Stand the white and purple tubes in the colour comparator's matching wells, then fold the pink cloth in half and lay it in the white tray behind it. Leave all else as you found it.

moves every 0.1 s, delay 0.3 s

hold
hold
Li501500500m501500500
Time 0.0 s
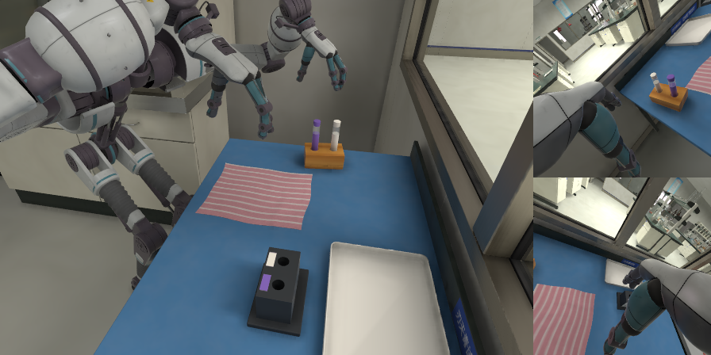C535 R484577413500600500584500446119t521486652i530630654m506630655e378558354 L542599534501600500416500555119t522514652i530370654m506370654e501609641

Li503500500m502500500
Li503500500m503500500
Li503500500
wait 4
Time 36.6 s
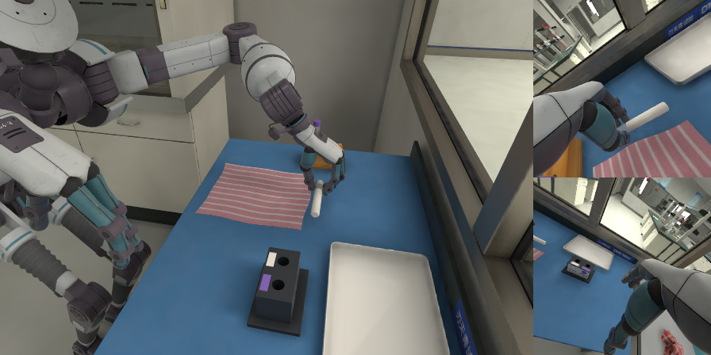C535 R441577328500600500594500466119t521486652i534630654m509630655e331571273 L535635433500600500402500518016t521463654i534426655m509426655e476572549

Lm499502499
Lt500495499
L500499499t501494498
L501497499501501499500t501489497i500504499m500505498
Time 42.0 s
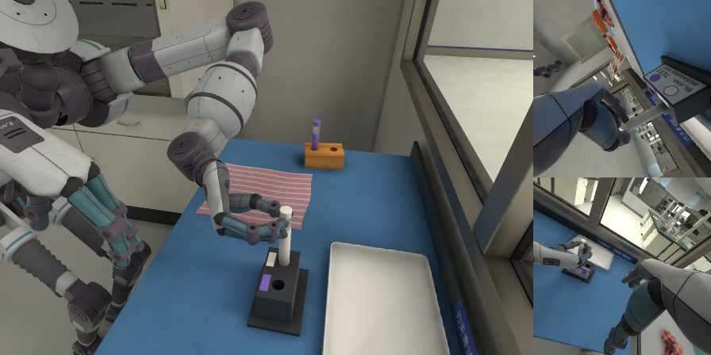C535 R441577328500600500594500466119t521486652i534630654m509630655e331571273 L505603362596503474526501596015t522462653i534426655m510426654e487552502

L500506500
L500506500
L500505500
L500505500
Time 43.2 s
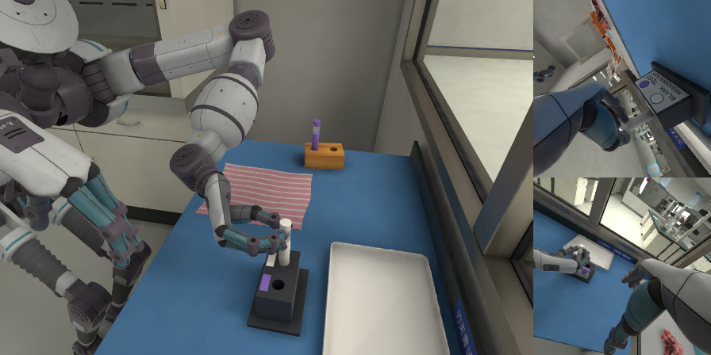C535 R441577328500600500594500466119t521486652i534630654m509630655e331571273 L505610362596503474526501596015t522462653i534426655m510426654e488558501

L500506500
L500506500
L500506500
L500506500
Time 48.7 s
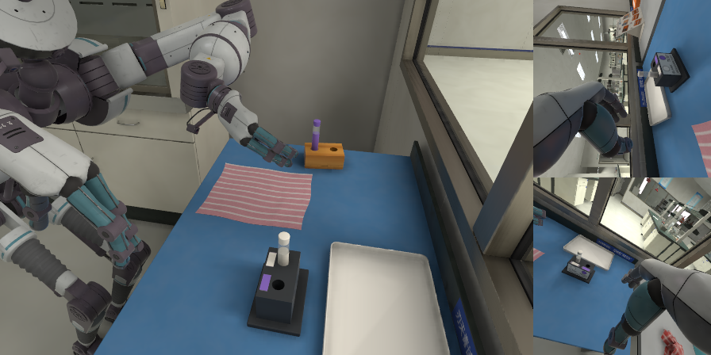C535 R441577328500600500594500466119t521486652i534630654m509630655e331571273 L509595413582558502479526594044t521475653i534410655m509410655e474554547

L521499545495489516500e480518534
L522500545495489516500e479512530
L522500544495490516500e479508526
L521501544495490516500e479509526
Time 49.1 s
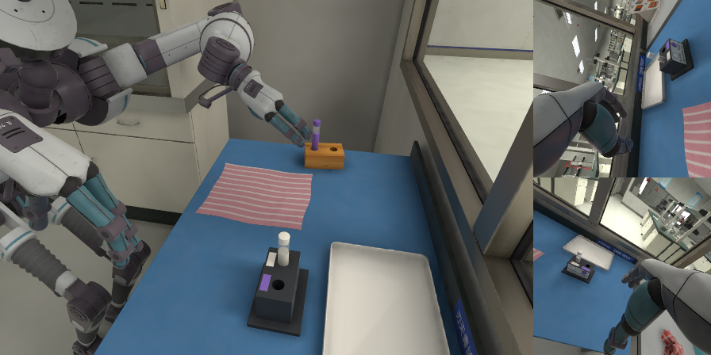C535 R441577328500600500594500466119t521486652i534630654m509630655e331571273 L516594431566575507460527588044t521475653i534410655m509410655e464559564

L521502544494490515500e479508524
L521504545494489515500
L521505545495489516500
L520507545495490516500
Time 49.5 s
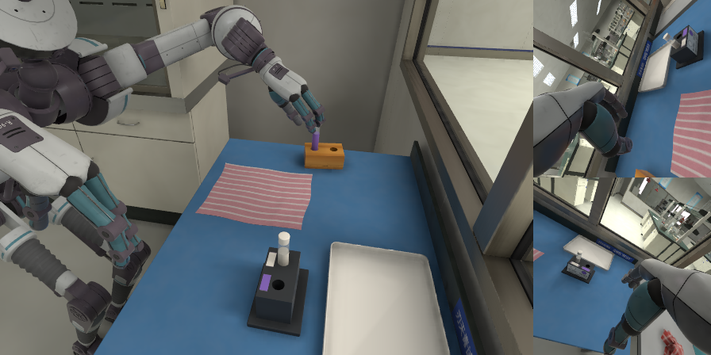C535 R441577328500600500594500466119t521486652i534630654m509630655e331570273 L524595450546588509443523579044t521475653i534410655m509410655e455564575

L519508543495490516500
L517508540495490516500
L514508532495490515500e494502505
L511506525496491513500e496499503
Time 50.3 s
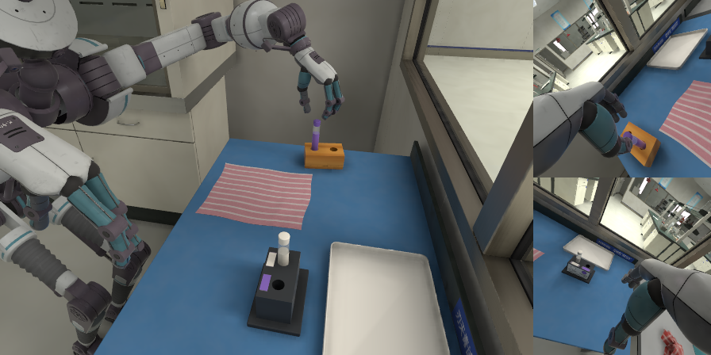C535 R441577328500600500594500466119t521486652i534630654m509630655e331571273 L535601482504600500418503557044t521475653i534410655m509410655e445570586

hold
L501504501t500497500i500503500m500503500
L501509502t500494500i500506500m500505500
L501517503m500505500
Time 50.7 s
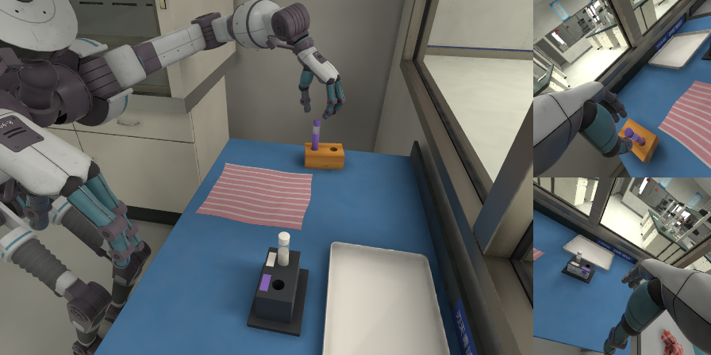C535 R441577328500600500594500466119t521486652i534630654m509630655e331571273 L536602483500600499416501555044t521475653i534410655m509410655e444570586

L500522502i500502499m500502499
L500524502t501488497i499506498m499506498
L500523501t500501500i500501500m499500500
L500519500t500495499i500504500m500503500
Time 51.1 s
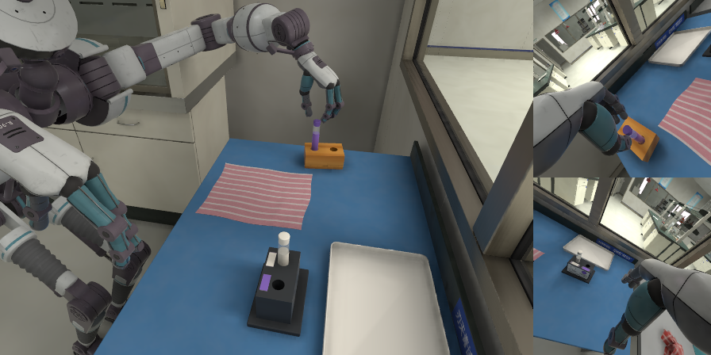C535 R441577328500600500594500466119t521486652i534630654m509630655e331571273 L536607484500600499416501555034t521469653i534415655m509415655e444571587

L500513500t499505501i501498501m500498501
L500506500
hold
hold
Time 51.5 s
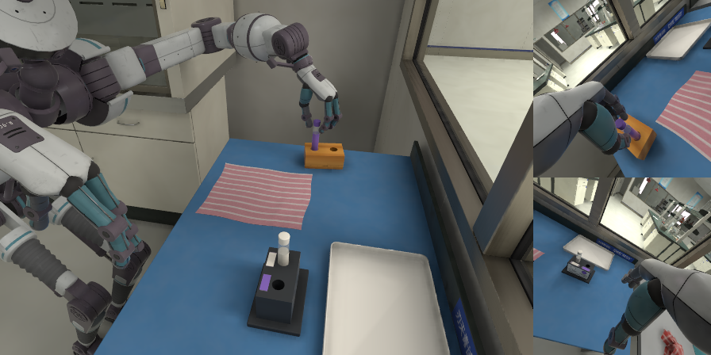C535 R441577328500600500594500466119t521486652i534630654m509630655e331571273 L536615484500600499416501555027t522465652i533419654m509417654e443574588

Lt500499500i500502500m500501500
L500500500t500495500i500505500m500505500
Lt500492500i500509500m500508500
Lt500489500i500505500m500510500
Li500505500m500505500
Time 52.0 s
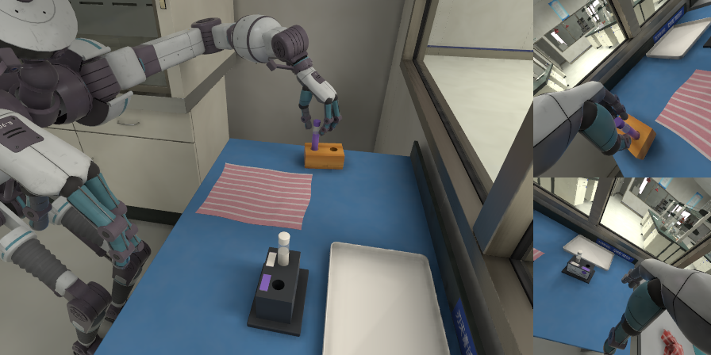C535 R441577328500600500594500466119t521486652i534630654m509630655e331571273 L536616484500600499416501555030t521468653i534418655m509416654e443575588

Lt500501500m500505500
Lt501492497i498508498m500504498
Lt503479492i497513495m499509495
Lt504468487i497516493m499512493
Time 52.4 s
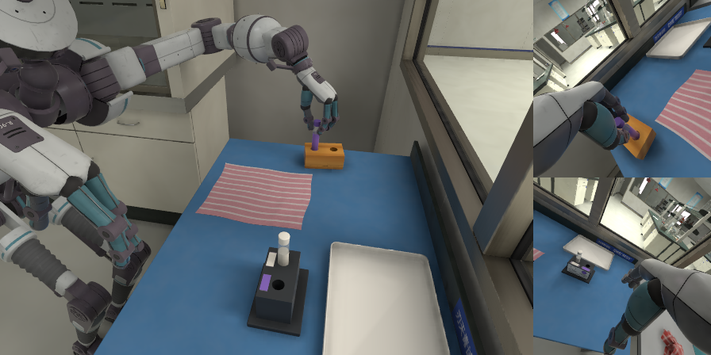C535 R441577328500600500594500466119t521486652i534630654m509630655e331571273 L536616484500600499416501555013t521458653i534423655m509426654e443575588

Li497517493
Lt504476491i497516495m500508497
Lt503481493i497515495m500505498
hold
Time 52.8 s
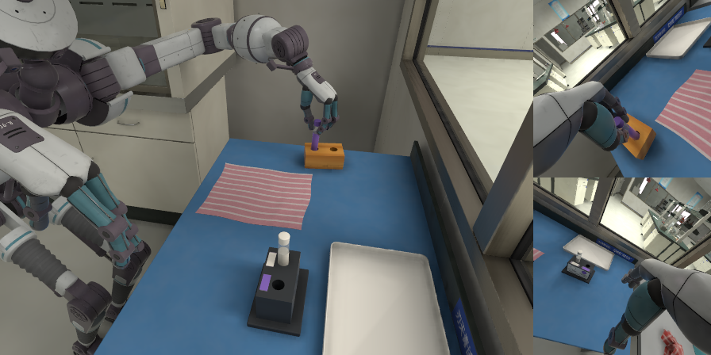C535 R441577328500600500594500466119t521486652i534630654m509630655e331571273 L536616484500600499416501555008t521456652i534425654m508430652e443575588

Lt499499502i496504500m501494500
Lt500497502i496507499m501491499
Lt501492501i495509499m501491499
Lt502491500i496512497m501492499
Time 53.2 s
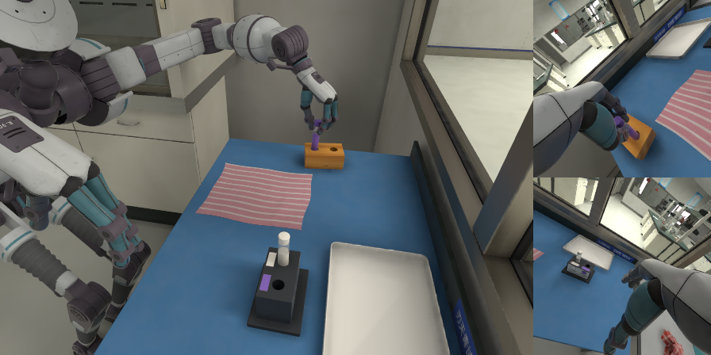C535 R441577328500600500594500466119t521486652i534630654m509630655e331571273 L536616484500600499416501555008t521456652i534424655m508431652e443575588

Lt503488498i497514496m500499500
Lt505486496i498515495m500504501
hold
hold
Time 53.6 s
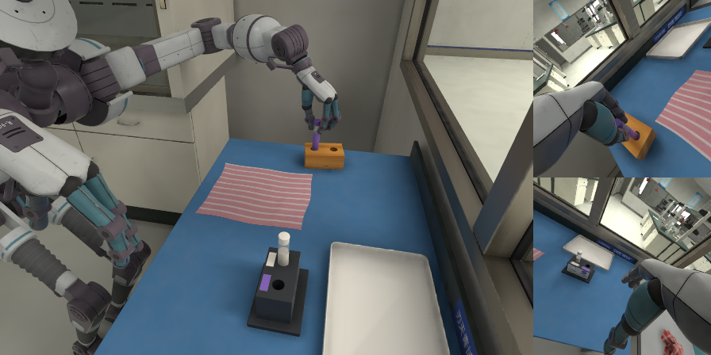C535 R441577328500600500594500466119t521486652i534630654m509630655e331571273 L536616484501600499416501555016t519458655i528425656m509420651e443575588

hold
Lt503494497m499503500
Lt503495497
Lt503495496
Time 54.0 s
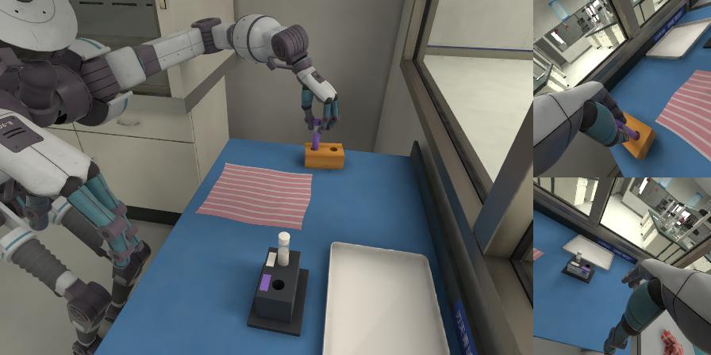C535 R441577328500600500594500466119t521486652i534630654m509630655e331571273 L536616484500600499416501555014t519459655i526425656m509424652e443575588

Lt504488495
Lt505479493m498506501
Lt506472492
Lt505475494m498504502
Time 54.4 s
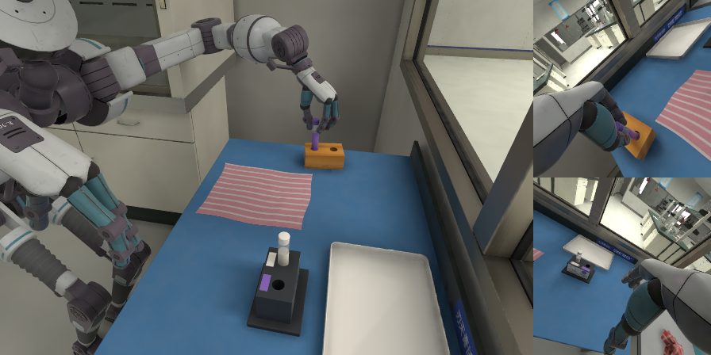C535 R441577328500600500594500466119t521486652i534630654m509630655e331571273 L536616484500600499416501555016t520464654i526429655m508427652e443575588

Li501513496m499503502
Lt502480495i501516495m499505501
Lt502481494m500507499
hold
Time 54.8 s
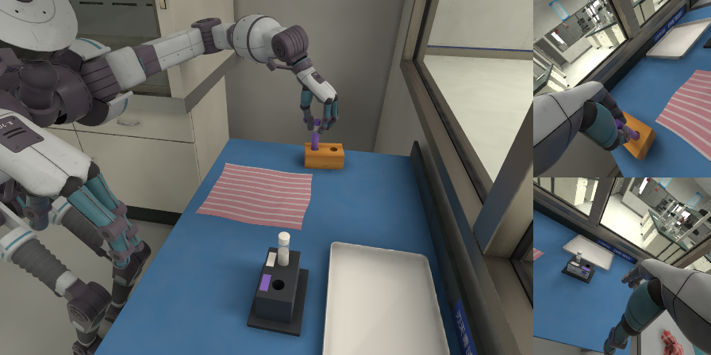C535 R441577328500600500594500466119t521486652i534630654m509630655e331571273 L536616484501600499416501555011t522459653i526425656m506430655e443575588

hold
hold
hold
L500496500
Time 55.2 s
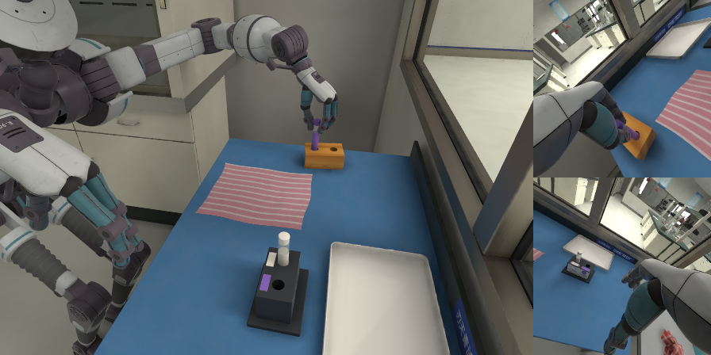C535 R441577328500600500594500466119t521486652i534630654m509630655e331571273 L536616484501600499416501555010t523460654i525425656m505432656e443575588

L500489500
L500480500e502492497
L500473500e502489497
L500467500
L500464500
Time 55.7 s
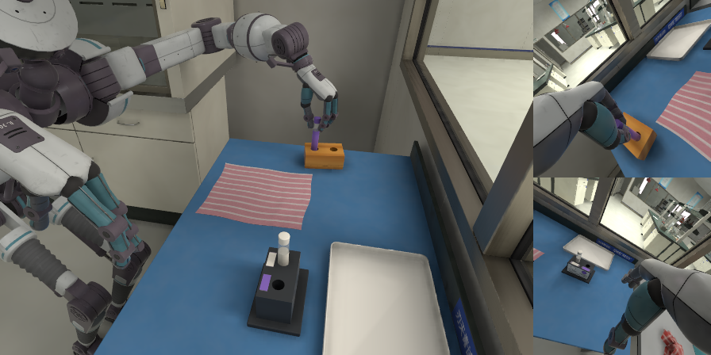C535 R441577328500600500594500466119t521486652i534630654m509630655e331571273 L536613484501600499416501555010t523460654i525425656m505432656e443574588

L501458500
L500453499
L500449497
L499451494e513490487
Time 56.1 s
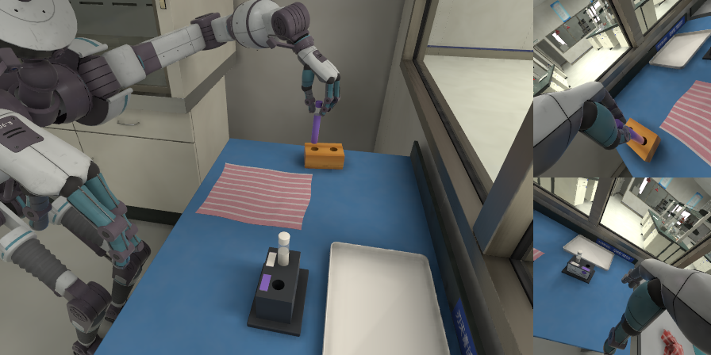C535 R441577328500600500594500466119t521486652i534630654m509630655e331570273 L536600484501600499416501555010t523459654i525425656m505432656e444570586

L496461485e517495484
L494473474501501501500e518492482
L491485460501502501500
L489493450
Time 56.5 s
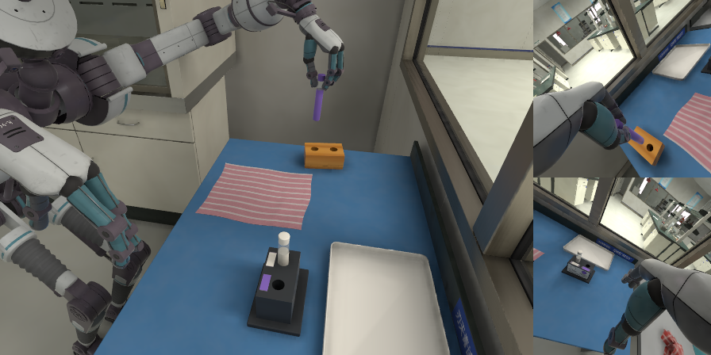C535 R441577328500600500594500466119t521486652i534630654m509630655e331570273 L536579483501600498416501555010t523459654i525425656m505432656e448566583

L487499445500502500500e521488474
L486500444e520486473
L485500445500503500500e521487470
L486500445e521486467
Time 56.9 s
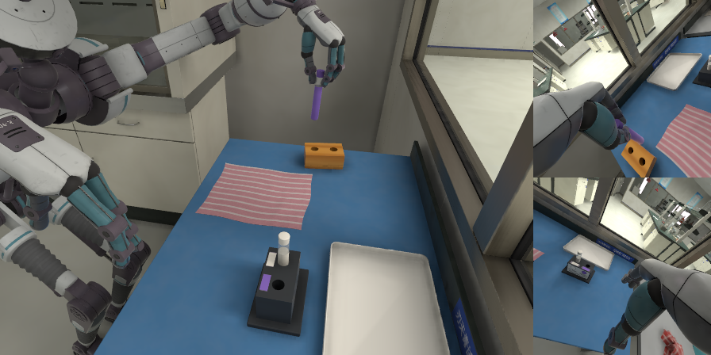C535 R441577328500600500594500466119t521486652i534630654m509630655e331570273 L532574466499600499417500556010t523459654i525425656m505432656e456562574

L487500444500502500500e521489466
L487500444499502500500e520487463
L486500444499503500500e519488462
L486500445e518488460
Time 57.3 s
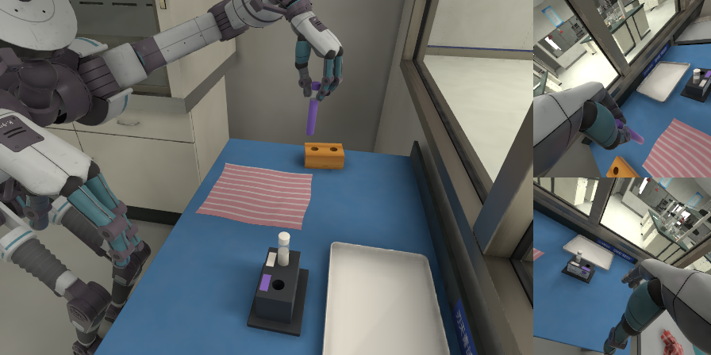C535 R441577328500600500594500466119t521486652i534630654m509630655e331570273 L527574443499600500419500559010t523459654i525425656m505432656e465556561

L486500444500502499500e517489458
L486500444500503499500e515488457
L486500444e514490455
L486499445499502500500e512490455
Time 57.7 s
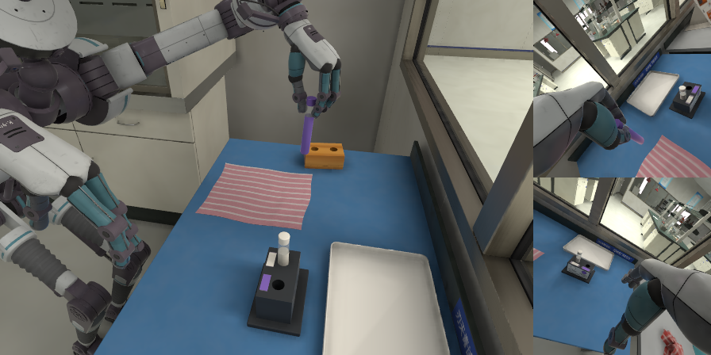C535 R441577328500600500594500466119t521486652i534630654m509630655e331570273 L522574419499600499421500562010t523459654i525425656m505432656e474551545

L486500445499502500500e510490454
L486499445499502500500e508490452
L486500444500503500500e507492450
L486501444e505494451
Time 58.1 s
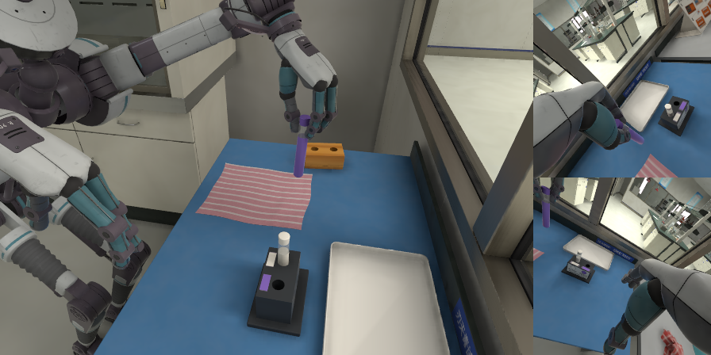C535 R441577328500600500594500466119t521486652i534630654m509630655e331571273 L516574396499600500423500564010t523459654i525425656m505432656e480546526

L486500444499502499500e502492450
L486500445499502499500e500494451
L487501449499502499500e499497454
L489506456500502500500e498499459
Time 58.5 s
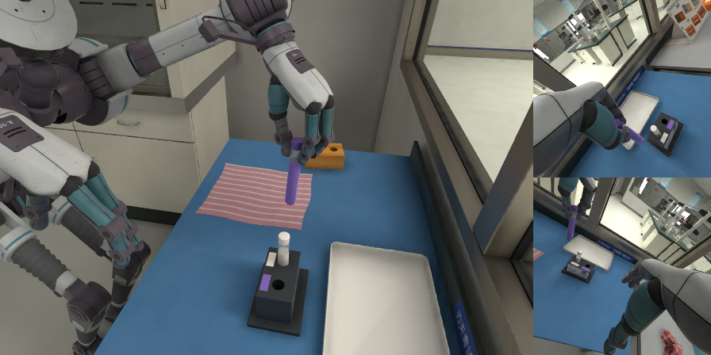C535 R441577328500600500594500466119t521486652i534630654m509630655e331570273 L511574372499600500425499567010t523459654i525425656m505432656e483542505

L492516468
L495525480499501499500
L498531491
L499532498
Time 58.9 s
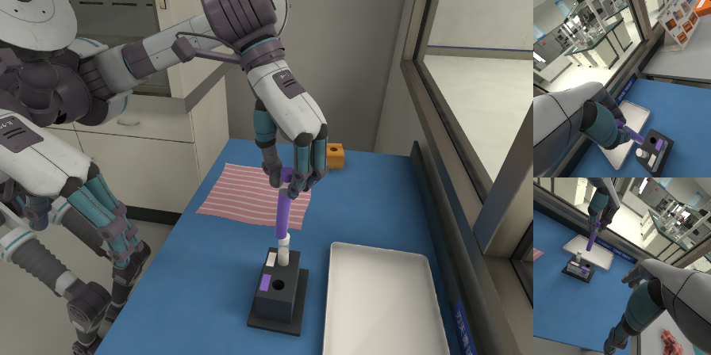C535 R441577328500600500594500466119t521486652i534630654m509630655e331570273 L507575352499600500427499569010t523459654i525425656m505432656e483541485

L500532500e505514504
L500531500e504511503
L500524500
L500515500
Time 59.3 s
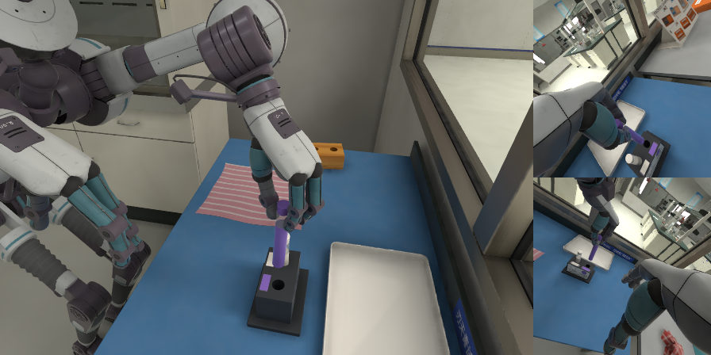C535 R441577328500600500594500467119t521486652i534630654m509630655e331571273 L506588348500600500428500569010t523459654i525425656m505432656e485546481

L500508501
hold
hold
hold
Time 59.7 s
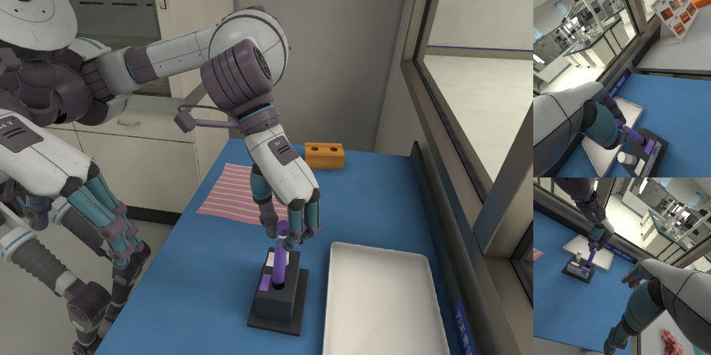C535 R441577328500600500594500466119t521486652i534630654m509630655e331570273 L506597348500600499428500569010t523459654i525425656m505432656e486550482

L500500500
L499501500
L499502500499500499500
L499503501499500498500
L499503501
L499503501500500498500
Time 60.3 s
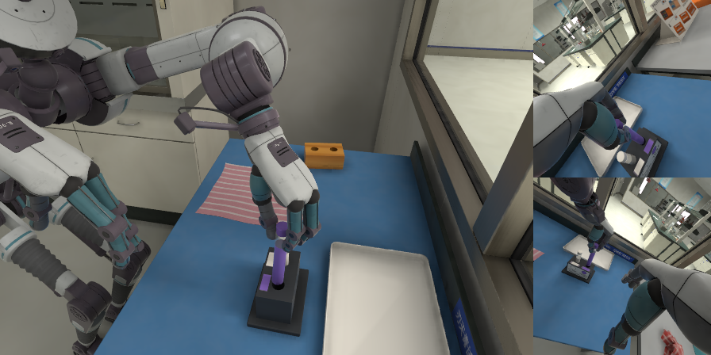C535 R441577328500600500594500466119t521486652i534630654m509630655e331570273 L506597348500600499428500569010t523459654i525425656m505432656e486551482

L499504500
L499505500
L499505500
L500506500
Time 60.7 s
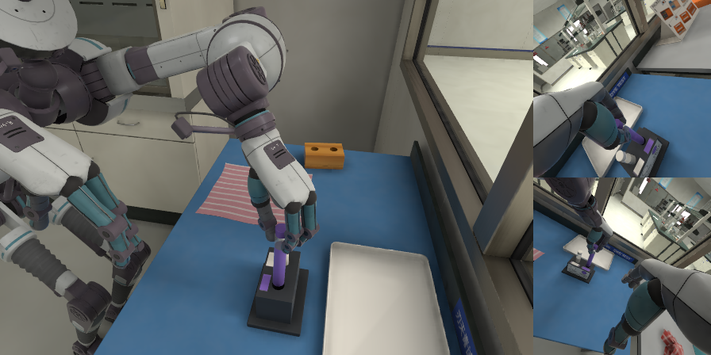C535 R441577328500600500594500466119t521486652i534630654m509630655e331570273 L505599349503600499428503569010t523459654i525425656m505432656e487551483

L500506500
L500506500
L500506500
L500506500
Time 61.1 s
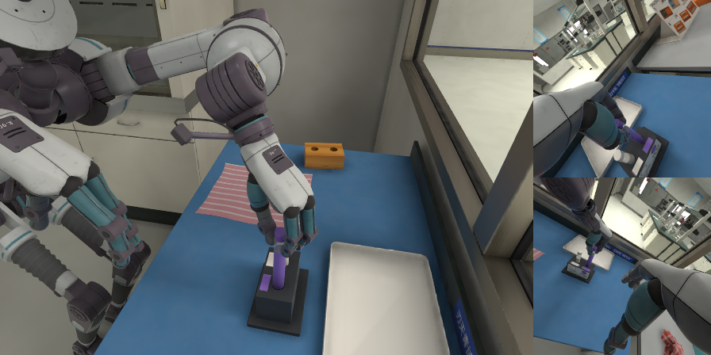C535 R441577328500600500594500466119t521486652i534630654m509630655e331570273 L505601349503600499428503569010t523459654i525425656m505432656e487552483

L500506500
L500506500e500500501
L500506500
L500505500
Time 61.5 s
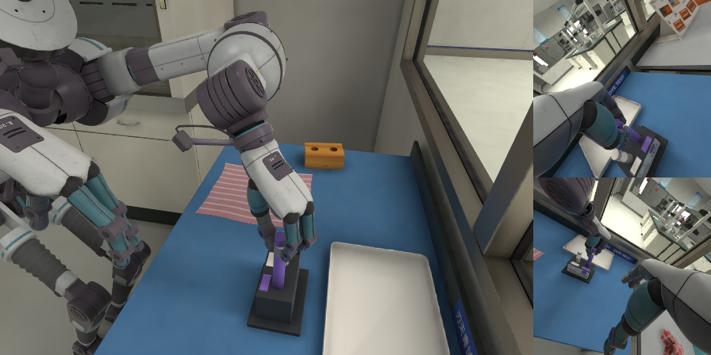C535 R441577328500600500594500466119t521486652i534630654m509630655e331570273 L505604349503600499428503569010t523459654i525425656m505432656e487554483

L500506500
L500506500
L500506500
L499506500
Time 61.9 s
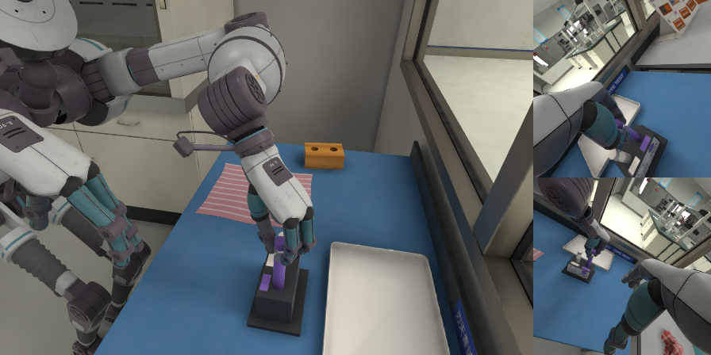C535 R441577328500600500594500466119t521486652i534630654m509630655e331571273 L505606349503600498428503569010t523459654i525425656m505432656e488554483

L499506500
L500506500
L500506500
L500506500
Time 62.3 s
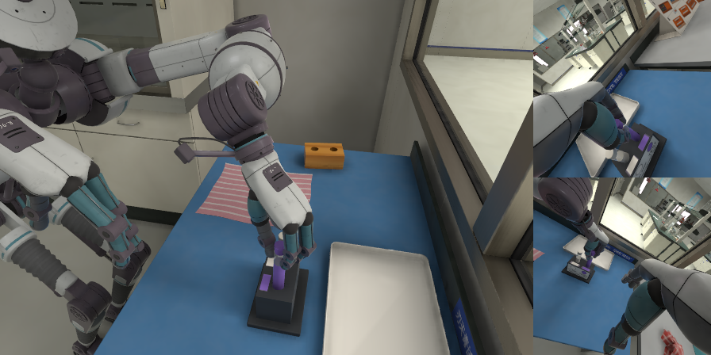C535 R441577328500600500594500466119t521486652i534630654m509630655e331571273 L505609349503600499428503569010t523459654i525425656m505432656e488555483

L500506500
L500506500
L500506500
L500505500
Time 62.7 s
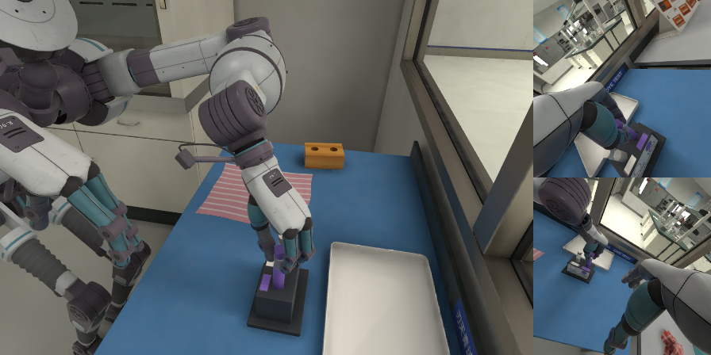C535 R441577328500600500594500466119t521486652i534630654m509630655e331571273 L505611349503600499428503569010t523459654i525425656m505432656e488557483

L500505500e500500500
L500506500e500500500
L499506500e500500500
L500506500
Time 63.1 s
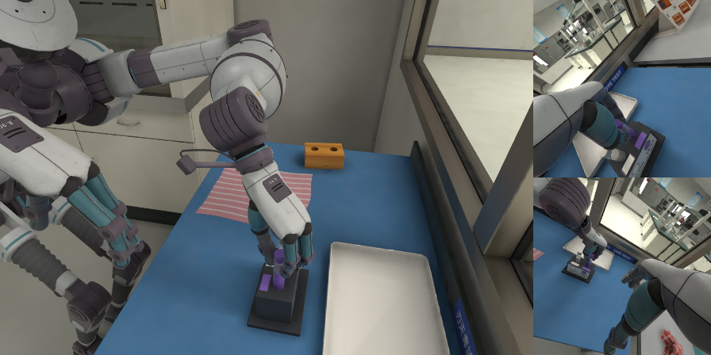C535 R441577328500600500594500466119t521486652i534630654m509630655e331571273 L505614348503600499428503569010t523459654i525425656m505432656e489558483

L500505500
L500506500
L500500500
hold
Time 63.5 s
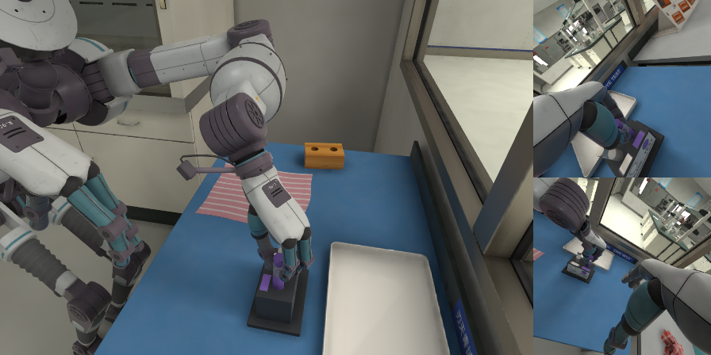C535 R441577328500600500594500466119t521486652i534630654m509630655e331570273 L505616348503600498428503569010t523459654i525425656m505432656e489559483

hold
hold
hold
hold
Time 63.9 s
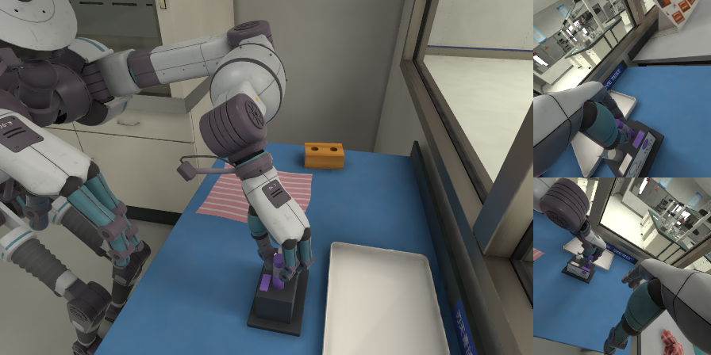C535 R441577328500600500594500466119t521486652i534630654m509630655e331570273 L505616348503600498428503569010t523459654i525425656m505432656e489559483

Rt500501500i500499500m500499500 Lt501483495i502514496m501499499
Rt500504501i500495501m500496500 Lt500493498i501506498m500500499
Rt500507501i500492501m500492500 Lt500501500i499500500m500501500
Rt500509501i500491501m500490500 Li499500500m499501500
Rt500511500i500490500m500489500 Lt500501500i499500500m499500500
Rt500511500i500490500m500489500 Li500499500m500499500
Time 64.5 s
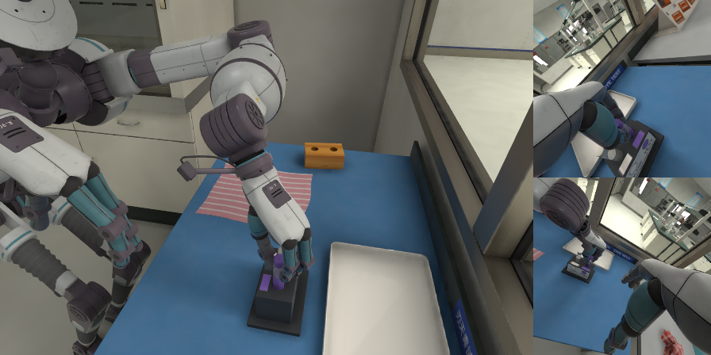C535 R441577328500600500594500466119t521488652i534628654m509629654e331570273 L505616348503600499428503569011t523459654i526425656m505431656e489559483

Rt500511500i500490500m500489500 Lt500501500i501498500m501496500
Rt500510500i500490500m500489500 Lt499505499i503495499m500491499
Rt500511500i500489500m500489500 Lt499509499i505492498m503485498
Rt500511500i500490500m500490500 Lt499510500i504491499m503486499
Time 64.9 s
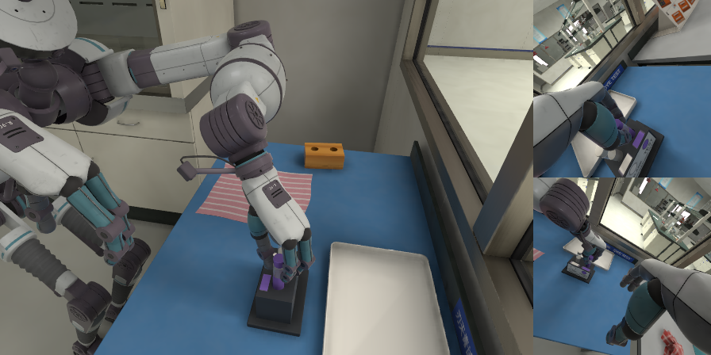C535 R441577328500600500594500466094t522501653i534615655m509616654e331570273 L505616348503600499428503569014t523462654i524423656m504431656e489559483

Rt500507500i500498500m500497500 Lt499510500i504491500m503488500
Rt500499500i500499500 Lt500509500i504491500m502490500
Rt500499500i500498500m500498500 Lt500510500i503490500m501490500
Rt500504500 Lt500509500i502491500m501491500
